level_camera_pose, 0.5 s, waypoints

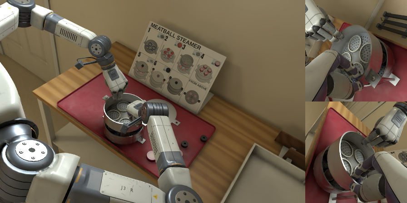R 36 818 685, 12 98 17, -57 -8 82, 0, tips 15 41 123, 22 53 125, 7 53 125, -10 43 56, -22 42 51. L -56 820 822, 10 98 20, -57 -10 82, 0, tips 15 -40 124, 22 -52 125, 9 -52 126, -10 -43 56, -22 -41 51. Base. Camera 952, 9 71 70, 99 -12 0
R509704421512598517443492582000t500500500i500500500m500500500r500500500l500500500 L486705455510598520443490582000t500500500i500500500m500500500r500500500l500500500 B500500500

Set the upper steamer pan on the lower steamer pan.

R509710421512598517444492582000t503523489i498488495m498486492 L486711455510598520443490582000t501472487i498513494m496514492l501501501
